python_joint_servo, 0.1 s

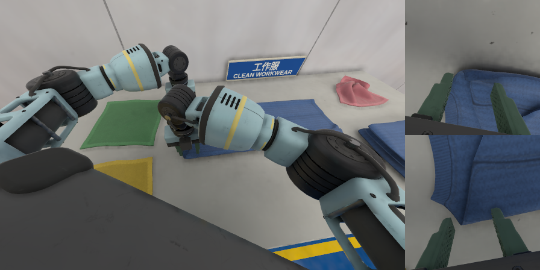R joints 109 -16 -87 74 -103 96 59, 417 167 838, 2 -4 -100, 50 -87 5, 47. L joints 110 41 -80 78 83 -89 -114, 610 282 841, 2 -4 -100, 50 -86 5, 48. Torso joints 361. Base. Head 22 52. Camera 199 28 1255, 57 23 -79, 37 -93 0
right.servo_j([1.910, -0.280, -1.511, 1.290, -1.803, 1.667, 1.036])
right.gripper.move(0.047)
left.servo_j([1.916, 0.712, -1.400, 1.356, 1.442, -1.547, -1.986])
left.gripper.move(0.048)
torso.move(0.361)
base.move(0.000, 0.000, 0.000)
head.move(0.384, 0.909)

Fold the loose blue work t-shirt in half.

right.servo_j([1.891, -0.284, -1.534, 1.278, -1.820, 1.650, 1.034])
left.servo_j([1.890, 0.717, -1.399, 1.356, 1.433, -1.518, -1.991])
